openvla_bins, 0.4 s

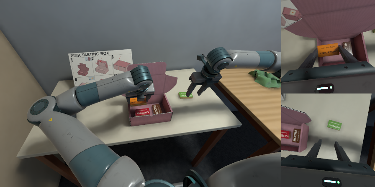R 301 0 713, -2 53 85, 99 -11 10, 57. L -15 39 695, -7 37 93, 99 -12 12, 89. Base. Camera 624, -1 -74 -68

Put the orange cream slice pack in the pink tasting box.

128 128 128 128 128 128 114 137 165 161 128 129 129 170 128 128 128
